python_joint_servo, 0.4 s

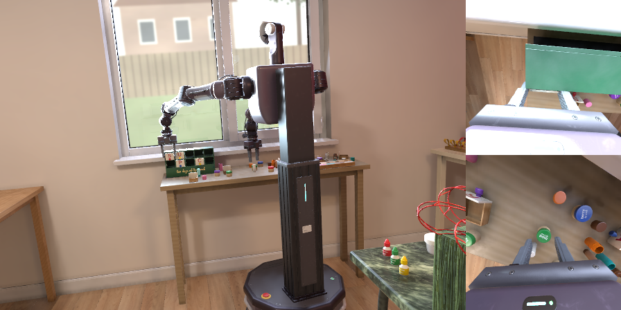R joints 77 9 -102 75 -73 -9 136, 475 0 71, 0 0 -100, 34 -94 0, 46. L joints 88 40 -116 31 -74 22 75, 583 505 144, 0 0 -100, -18 -98 0, 58. Torso joints 769. Base. Camera -1496 730 481, 94 -28 -17, -30 -95 -7
right.servo_j([1.349, 0.163, -1.778, 1.309, -1.272, -0.153, 2.366])
right.gripper.move(0.046)
left.servo_j([1.537, 0.695, -2.022, 0.546, -1.284, 0.386, 1.306])
left.gripper.move(0.058)
torso.move(0.769)
base.move(0.000, 0.000, 0.000)

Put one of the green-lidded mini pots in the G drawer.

right.servo_j([1.349, 0.157, -1.778, 1.303, -1.276, -0.151, 2.366])
left.servo_j([1.549, 0.762, -1.980, 0.649, -1.272, 0.330, 1.338])
